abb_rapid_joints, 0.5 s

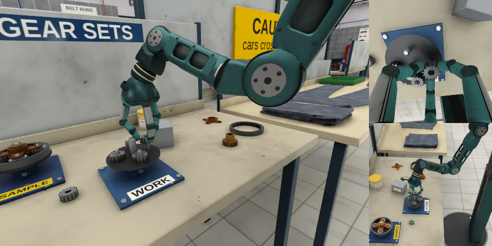R joints -26 18 96 21 -81 148, 466 233 104, 0 -1 -100, -49 -87 1, 32, tips 0 -23 151, 21 12 151, -21 12 151. Torso joints 778. Base. Camera -25 362 295, 85 -43 -31, -47 -88 -5
MoveAbsJ [-26.2,18.1,96.4,21.2,-80.9,148.4], vmax, fine, tool0;
g_MoveTo 31.7;
Set_thumb [0.0,-22.9,151.2];
Set_index [21.4,12.4,151.3];
Set_middle [-21.5,12.4,151.0];
Set_torso [778.0];
Set_base [0.0,0.0,0.0];

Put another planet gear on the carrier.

MoveAbsJ [-26.3,17.1,92.8,21.5,-76.5,146.7], vmax, fine, tool0;
g_MoveTo 19.3;
Set_thumb [0.0,-23.0,150.9];
Set_index [20.5,12.4,151.3];
Set_middle [-20.5,12.4,151.0];
